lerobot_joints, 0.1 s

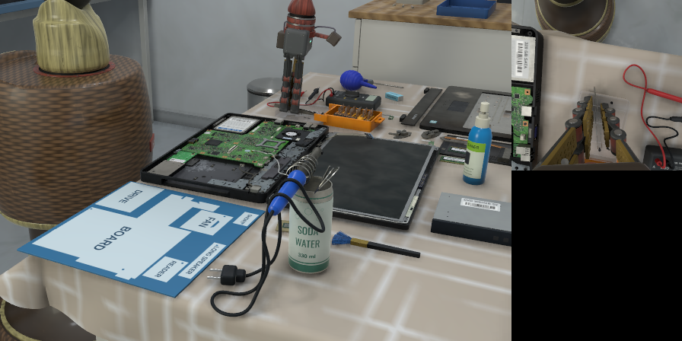R joints 2 21 25 102 2 37 -168, 533 -15 28, -9 2 -100, 27 96 0, 12. Torso joints 89. Base. Camera 416 -1443 457, 2 92 -39, 100 -2 1
{"j1.pos": 2.4, "j2.pos": 20.8, "j3.pos": 24.9, "j4.pos": 102.3, "j5.pos": 1.9, "j6.pos": 36.8, "j7.pos": -168.5, "grip.pos": 9, "t1.pos": 88.9, "forward.pos": 0.0, "left.pos": 0.0, "turn_left.pos": 0.0}

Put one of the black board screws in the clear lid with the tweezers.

{"j1.pos": 2.6, "j2.pos": 21.1, "j3.pos": 24.7, "j4.pos": 101.9, "j5.pos": 2.5, "j6.pos": 37.8, "j7.pos": -169.2, "grip.pos": 14, "t1.pos": 89.0, "forward.pos": 0.0, "left.pos": -0.1, "turn_left.pos": 0.0}
